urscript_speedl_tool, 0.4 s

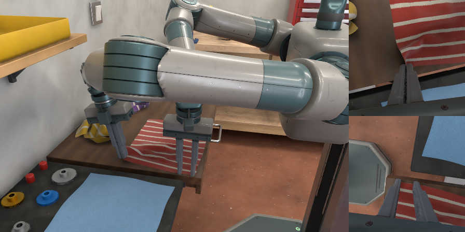R 38 509 669, -1 100 0, -98 -1 20, 27. L -156 492 730, 20 98 -4, 96 -21 -21, 2. Base. Camera 1333, 0 45 89, 100 -1 0

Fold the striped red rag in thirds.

speedl(in_tool([-0.028, 0.001, 0.000, 0.00, 0.00, 0.00]), a=5) # right
rq_move(202) # right
speedl(in_tool([0.009, 0.002, -0.005, 0.00, 0.00, 0.00]), a=5) # left
rq_move(255) # left
set_base([0.000, 0.000, 0.000])
